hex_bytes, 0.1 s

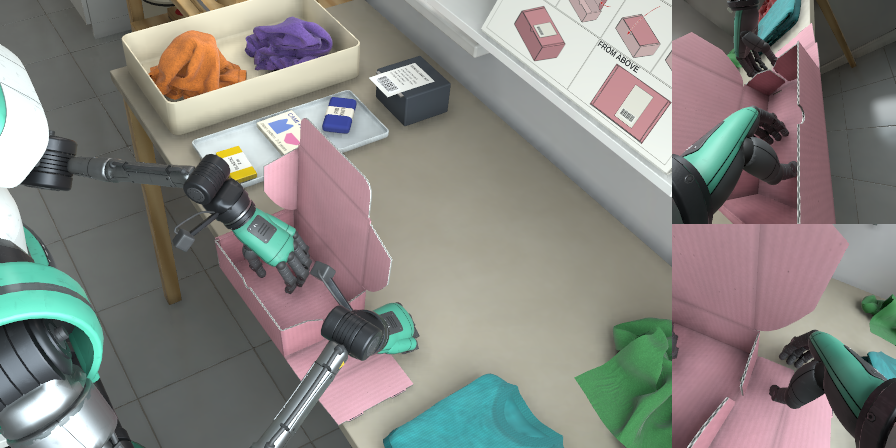R 66 1069 825, -21 93 31, 84 2 54, 44, tips 15 18 124, 21 77 126, 4 76 125, -12 77 121, -27 79 109. L -95 1071 952, 9 98 16, -87 0 50, 44, tips 15 -18 124, 21 -76 126, 4 -77 125, -13 -77 122, -28 -79 109. Base. Camera 1871, 1 70 71, 100 -1 0

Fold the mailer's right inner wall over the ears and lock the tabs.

8017DC8007EF7FD8148AF8008008008008008008008008008008008008008008008078097FC8057FE8107A0800800800800800800800800800800800800800800800800800800
